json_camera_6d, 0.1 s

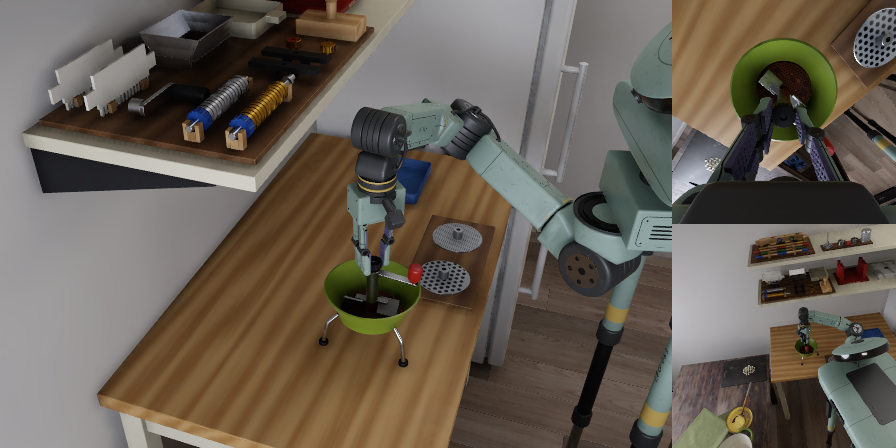R 66 59 1228, 0 82 57, 93 -21 30, 28. Base. Camera 945, 0 -82 -57
{"arm": {"position": [0.066, 0.059, 1.228], "rotation": [-0.371, -0.532, 0.761, 0.929, -0.212, 0.304], "gripper": 0.028}, "base": [0.000, 0.000, 0.000]}

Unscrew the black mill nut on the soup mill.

{"arm": {"position": [0.065, 0.060, 1.228], "rotation": [-0.756, -0.380, 0.534, 0.655, -0.435, 0.618], "gripper": 0.000}, "base": [0.000, 0.000, 0.000]}
